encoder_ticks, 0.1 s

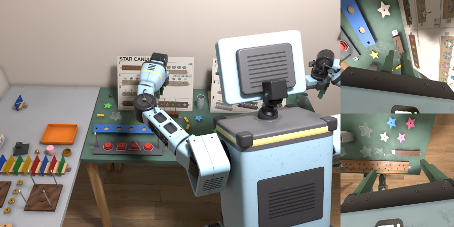R joints 137 80 -79 126 -70 111 -130, 351 -379 253, -1 0 -100, 0 -100 0, 110. L joints 122 31 -86 60 89 -97 74, 650 278 156, 0 1 -100, 71 -71 -1, 19. Torso joints 381. Base. Camera -543 535 1164, 70 -19 -68, -24 -97 1
3607,2964,1144,3481,1256,3313,566,110,3438,2403,1069,2732,3064,949,2891,19,381,0,0,2048

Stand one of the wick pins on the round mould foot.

3608,2964,1145,3481,1257,3314,565,110,3427,2414,1045,2745,3074,985,2894,19,380,0,0,2048
